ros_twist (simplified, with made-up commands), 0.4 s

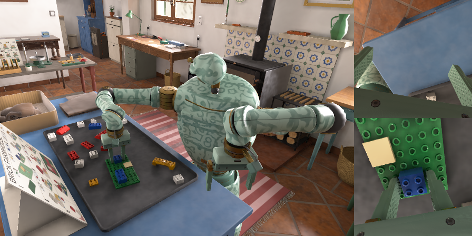R 478 -306 30, 1 0 -100, 81 -58 0, 38. L 567 196 183, 1 0 -100, 53 -85 1, 110. Base. Camera 1105 281 664, -80 -39 -46, -46 89 4

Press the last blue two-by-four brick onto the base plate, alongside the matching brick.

right_twist: {linear: {x: -0.022, y: -0.039, z: 0.082}, angular: {x: 0.01, y: 0.00, z: -0.02}}
right_gripper: {position: 0.078}
left_twist: {linear: {x: 0.000, y: 0.000, z: 0.000}, angular: {x: 0.00, y: 0.00, z: 0.00}}
left_gripper: {position: 0.110}
cmd_vel: {linear: {x: 0.000, y: 0.000}, angular: {z: 0.000}}
